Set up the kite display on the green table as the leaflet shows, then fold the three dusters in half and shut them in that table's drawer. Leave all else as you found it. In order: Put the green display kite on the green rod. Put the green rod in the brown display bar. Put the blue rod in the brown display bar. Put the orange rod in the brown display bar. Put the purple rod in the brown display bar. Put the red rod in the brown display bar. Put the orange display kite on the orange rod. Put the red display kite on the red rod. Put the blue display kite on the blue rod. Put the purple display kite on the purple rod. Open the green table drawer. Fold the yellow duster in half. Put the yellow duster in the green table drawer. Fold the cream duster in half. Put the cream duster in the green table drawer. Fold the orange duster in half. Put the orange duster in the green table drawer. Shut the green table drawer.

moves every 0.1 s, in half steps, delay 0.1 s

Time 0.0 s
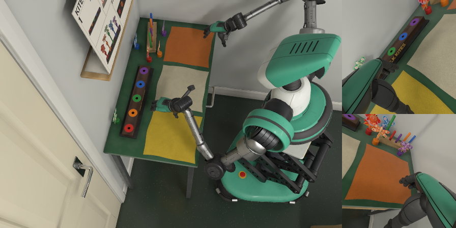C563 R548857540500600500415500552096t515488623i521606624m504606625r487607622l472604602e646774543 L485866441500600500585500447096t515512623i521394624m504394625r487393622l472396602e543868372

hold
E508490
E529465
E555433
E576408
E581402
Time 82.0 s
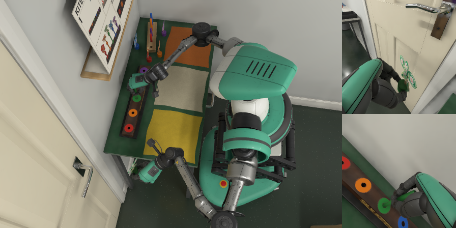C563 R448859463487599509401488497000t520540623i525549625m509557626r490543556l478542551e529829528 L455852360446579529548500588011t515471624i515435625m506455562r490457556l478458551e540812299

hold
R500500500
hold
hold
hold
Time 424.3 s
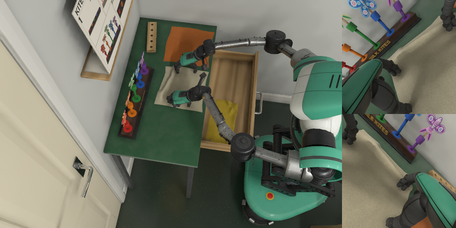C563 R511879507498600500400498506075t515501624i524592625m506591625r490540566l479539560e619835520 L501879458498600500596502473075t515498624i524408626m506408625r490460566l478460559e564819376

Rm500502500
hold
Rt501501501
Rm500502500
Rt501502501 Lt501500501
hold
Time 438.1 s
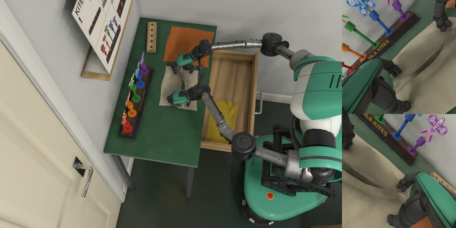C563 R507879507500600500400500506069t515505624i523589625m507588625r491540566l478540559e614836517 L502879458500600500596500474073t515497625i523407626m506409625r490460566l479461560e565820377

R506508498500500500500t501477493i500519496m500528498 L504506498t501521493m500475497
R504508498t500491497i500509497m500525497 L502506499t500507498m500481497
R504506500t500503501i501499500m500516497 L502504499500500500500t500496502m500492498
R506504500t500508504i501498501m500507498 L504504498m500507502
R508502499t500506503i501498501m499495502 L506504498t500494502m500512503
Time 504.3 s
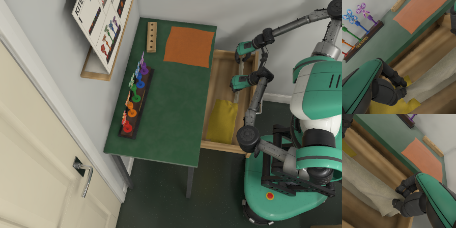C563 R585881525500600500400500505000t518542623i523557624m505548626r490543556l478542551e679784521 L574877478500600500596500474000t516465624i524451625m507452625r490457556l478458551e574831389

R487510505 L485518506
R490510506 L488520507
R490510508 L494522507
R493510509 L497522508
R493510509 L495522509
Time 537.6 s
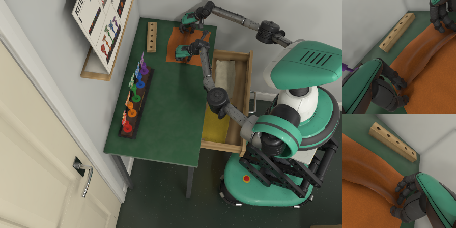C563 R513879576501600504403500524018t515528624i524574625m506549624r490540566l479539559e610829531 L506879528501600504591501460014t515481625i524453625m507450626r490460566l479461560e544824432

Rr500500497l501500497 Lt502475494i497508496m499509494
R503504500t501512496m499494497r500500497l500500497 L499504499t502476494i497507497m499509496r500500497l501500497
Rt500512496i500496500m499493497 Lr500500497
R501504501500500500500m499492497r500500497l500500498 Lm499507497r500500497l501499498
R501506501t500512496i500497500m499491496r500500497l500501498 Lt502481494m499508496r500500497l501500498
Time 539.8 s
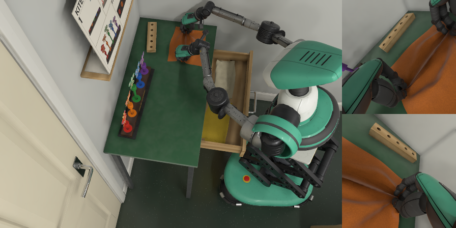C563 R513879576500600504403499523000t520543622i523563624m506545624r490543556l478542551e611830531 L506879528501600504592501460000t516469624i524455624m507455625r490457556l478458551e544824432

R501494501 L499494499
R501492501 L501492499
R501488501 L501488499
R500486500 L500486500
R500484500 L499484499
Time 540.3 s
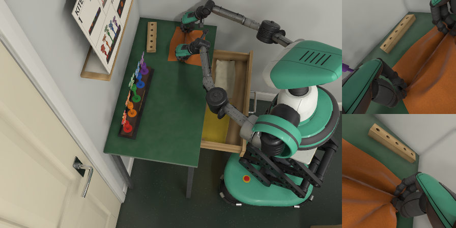C563 R513878576501600504403500524000t520544621i523562624m506544624r490543556l478542551e611829531 L506877528501600504591501460000t516469624i524455624m507455625r490457556l478458551e543823431

R500486500 L501486499
R501486501t497510496 L501488499e494484500
R501490501 L500490500e497482503
R500494500 Le499490501
Ri499496499 L501498499
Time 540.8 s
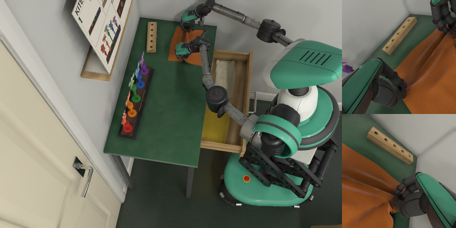C563 R513874576501600504403500524000t520545621i523562624m506543624r490543556l478542551e611828532 L506874528501600504592501460000t516469624i524455624m507455625r490457556l478458551e542820431

Rt497510496
hold
hold
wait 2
R503494500 L500494500
R507486499 L500486500501498499500
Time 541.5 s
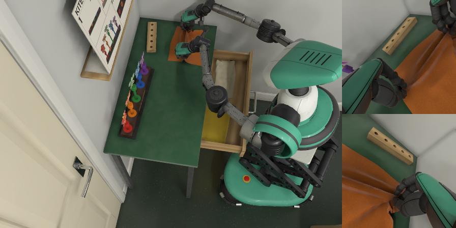C563 R513874576501600504403500523000t521546621i523562624m506543624r490543556l478542551e611828532 L506874528501600504592501460000t516469624i524455624m507455625r490457556l478458551e542820431

R508478497500498500500 L500476500
R508472494 L500472500503500497500
R507468496 L500468500
R507468496 L500468497
R507468496 L503468497
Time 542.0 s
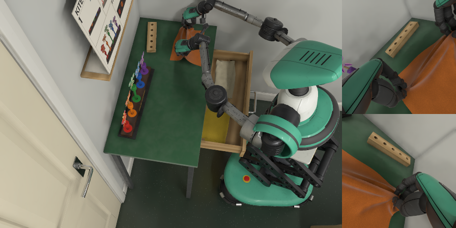C563 R515867575501600504403500523000t521546621i523562624m505542623r490543556l478542551e614827534 L506867528502600506592500460000t515469624i524455624m507455625r490457556l478458551e541818431

R508468497 L503470497
R508468497 L503468497e494476497
R507466496 L503468497e494468497
R507466496 L503468497
R506468497 L506470497
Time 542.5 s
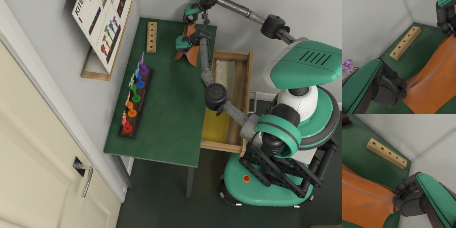C563 R517859574500600504403500523000t521546621i523562624m505542623r490543556l478542551e616825536 L506859527502600506592500460000t515469624i524455624m507455625r490457556l478458551e540813430

R507470499 L503468497
R507468496 L503468497
R507468496 L503470497
R508468497 L503468497
R508468497 L503468497
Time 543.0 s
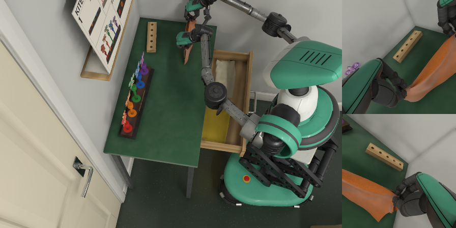C563 R519851574501600504403500523000t521546621i523562624m505542623r490543556l478542551e618822537 L507851527502600506592500460000t515469624i524455624m507455625r490457556l478458551e539809429

R507470499 L503470497
R506474497 L503476497e499482499
R503480497 L503482497e499480499
R501490499 L501490499
hold
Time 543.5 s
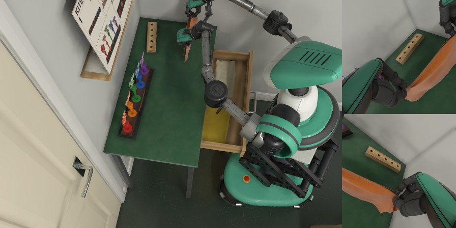C563 R520844573501600504403500523000t521546621i523562624m505542623r490543556l478542551e618820538 L508845526502600506592500460000t515469624i524455624m507455625r490457556l478458551e539805429

hold
hold
hold
hold
hold
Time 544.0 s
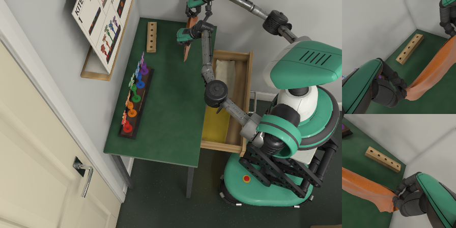C563 R520844573501600504403500523000t521546621i523562624m505542623r490543556l478542551e618820538 L508844526502600506592500460000t515469624i524455624m507455625r490457556l478458551e539804429

hold
hold
hold
hold
hold
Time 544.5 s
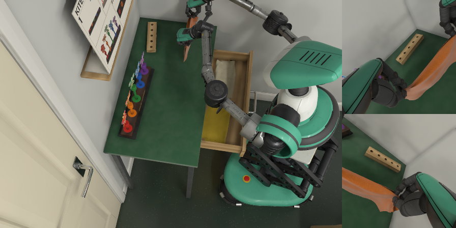C563 R520844573501600504403500523000t521546621i523562624m505542623r490543556l478542551e618820538 L508844526502600506592500460000t515469624i524455624m507455625r490457556l478458551e539804429

hold
hold
hold
hold
hold
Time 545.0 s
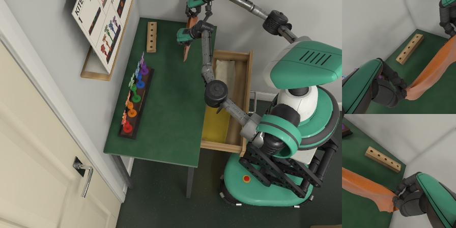C563 R520844573501600504403500523000t521546621i523562624m505542623r490543556l478542551e618820538 L508844526502600506592500460000t515469624i524455624m507455625r490457556l478458551e539804429

hold
hold
hold
hold
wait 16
R510498487500502500500 L504498490
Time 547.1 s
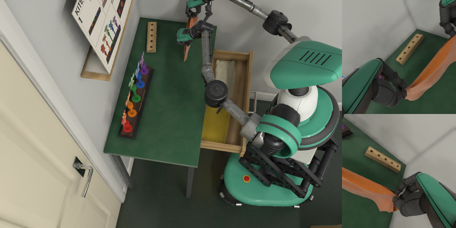C563 R520844573501600504403500523000t521546621i523562624m505542623r490543556l478542551e618820538 L508844526502600506592500460000t515469624i524455624m507455625r490457556l478458551e539804429

R520500475500504500500 L510500479500502500500
R530500462499506501500e547514518 L516500467501506501500
R537500452497508503500e557512520 L520500460501508501500
R541500448499508501500 L523500455499508501500
R541500445499508501500 L523500452499508501500
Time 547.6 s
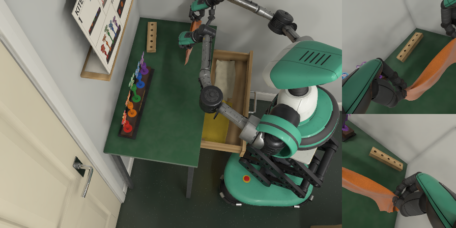C563 R525845567500600503403499526000t521547621i523562624m505542623r490543556l478542551e627823541 L510845522502600506591501458000t515469624i524455624m507455625r490457556l478458551e533805421

R541500445499508501500 L521502453499508501500
R541502445499508501500 L520500455499508501500
R541500448497508503500 L521500456499508501500e479496456
R542500446496508501500 L523502455499508501500
R542500446497508500500 L523502455499510501500
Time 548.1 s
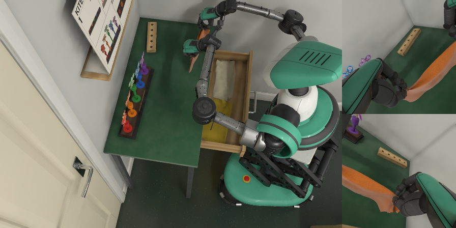C563 R535845552498600503406497533000t521547621i523562624m505542623r490543556l478542551e641826544 L516845509500600506587503451000t515469624i524455624m507455625r490457556l478458551e525805409

R540500446499508501500 L521500456499510501500
R540500446499508501500 L520500455499508501500
R541500445499508501500 L520500455499508501500
R541502448499508501500 L521500456499508501500
R540500449497508500500e527490501 L521502456499508501500
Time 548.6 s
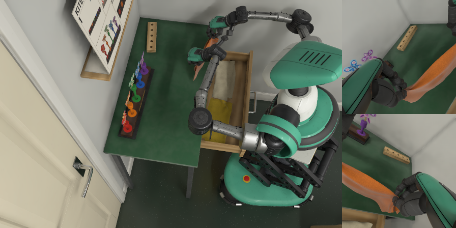C563 R547845536496600502409495541000t521547621i523562624m505542623r490543556l478542551e650826544 L522845496498600506583505444000t516469624i524455624m507455625r490457556l478458551e521806397

R533500456497508500500 L517502463499506501500
R523500469 L513500473
R513502484 L507500487499502499500
hold
hold
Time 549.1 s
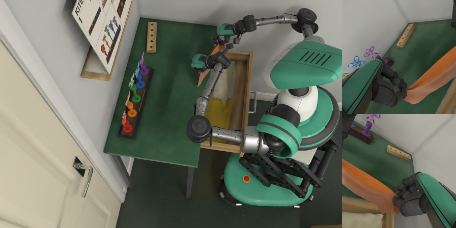C563 R554846527495600501411495546000t521547621i523562624m505541623r490543556l478542551e655824544 L526846488497600505580505440000t516469624i524455624m507455625r490457556l478458551e520806390

hold
hold
hold
hold
hold
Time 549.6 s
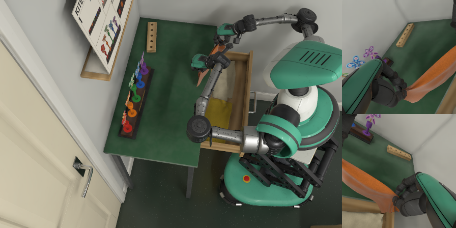C563 R554846527495600501411495545000t521547621i523562624m505541623r490543556l478542551e655824544 L526846488498600505580505440000t516469624i524455624m507455625r490457556l478458551e520806390

B497501507
B490502521
L501498496 B482502537
B476503551
B471504561
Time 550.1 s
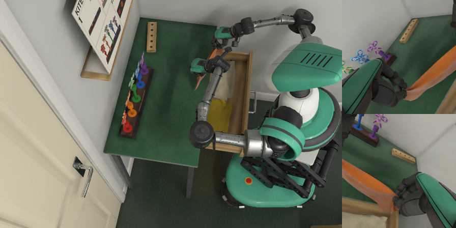C563 R551846520495600500409496540000t521547621i523562624m505541622r490543556l478542551e651824543 L524846479497600504583505445000t515469624i524455624m507455625r490457556l478458551e525807381

B468504568
B467504570
B468504567
Lt502480493 B471504559
B477503547
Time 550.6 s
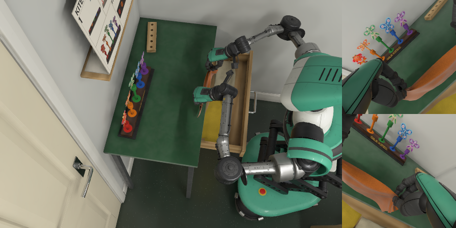C563 R542846485495600499402495517000t521547621i523562624m505541622r490543556l478542551e633824532 L526846440496600504594505466000t515469624i524455624m507455625r490457556l478458551e549807345

B485502532
B493501515
hold
hold
hold
